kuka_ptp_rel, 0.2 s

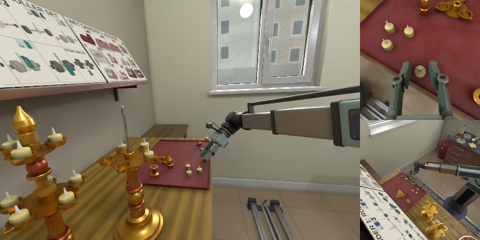R joints 66 77 157 156 48 -86 76, 505 -601 33, 64 37 -67, 51 -86 0, 35. Torso joints 694. Camera 474 121 403, 19 -95 -25, -98 -18 -6

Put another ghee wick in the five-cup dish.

PTP_REL {A1 0.01, A2 -0.02, A3 0.0, A4 0.0, A5 0.05, A6 -0.01, A7 -0.01}
GRIP(19.5)
